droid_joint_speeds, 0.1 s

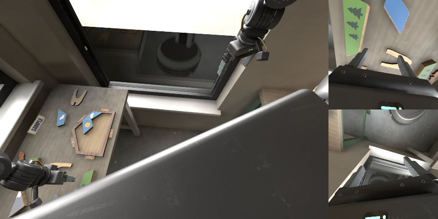R joints -39 123 21 125 -57 8 144, 390 -449 328, 0 0 -100, 0 100 0, 110. L joints 46 58 -87 113 -64 -34 112, 326 364 58, 1 0 -100, 42 91 0, 82. Torso joints 851. Base. Camera 109 -26 778, 43 -19 -88, -40 -92 0

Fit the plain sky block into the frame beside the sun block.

[0.00, 0.00, 0.00, 0.00, 0.00, 0.00, 0.01, 0.00, -0.44, 0.59, -0.07, 0.34, 0.64, -0.18, -0.93, 0.25, 0.000, 0.000, 0.000, 0.00]
